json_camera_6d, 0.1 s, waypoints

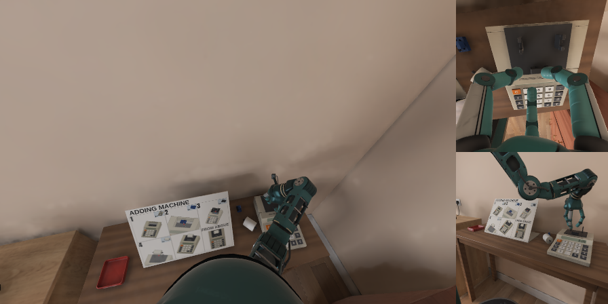R 239 264 776, 5 65 76, 91 28 -30, 36, tips 0 -26 153, 23 13 153, -23 13 152. Base. Head 3 45. Camera 858, 0 -71 -70
{"arm": {"position": [0.239, 0.264, 0.776], "rotation": [0.407, -0.710, 0.574, 0.912, 0.280, -0.300], "gripper": 0.036, "thumb": [0.000, -0.026, 0.153], "index": [0.023, 0.013, 0.153], "middle": [-0.023, 0.013, 0.152]}, "base": [0.000, 0.000, 0.000], "head": [0.044, 0.779]}

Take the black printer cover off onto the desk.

{"arm": {"position": [0.248, 0.261, 0.779], "rotation": [0.383, -0.679, 0.627, 0.924, 0.265, -0.277], "gripper": 0.036, "thumb": [0.000, -0.027, 0.153], "index": [0.023, 0.014, 0.153], "middle": [-0.023, 0.014, 0.153]}, "base": [0.000, 0.000, 0.000], "head": [0.045, 0.787]}
